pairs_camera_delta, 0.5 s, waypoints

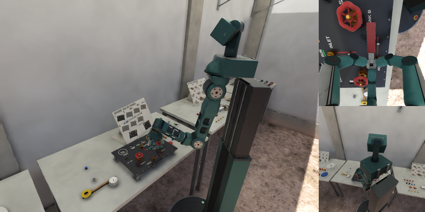R -31 293 1186, -5 90 42, 23 42 -88, 21, tips 0 -20 137, 16 9 136, -16 9 136. Base. Camera 899, 4 -91 -42

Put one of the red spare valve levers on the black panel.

position x=-11 y=+43 z=-22 rotation rx=-0.3 ry=-1.2 rz=-0.9 grip=-15 thumb thumb_x=+0 thumb_y=+5 thumb_z=-3 index index_x=-7 index_y=-6 index_z=-5 middle middle_x=+7 middle_y=-5 middle_z=-4 | base forward=+0 left=+0 turn_left=+0.0
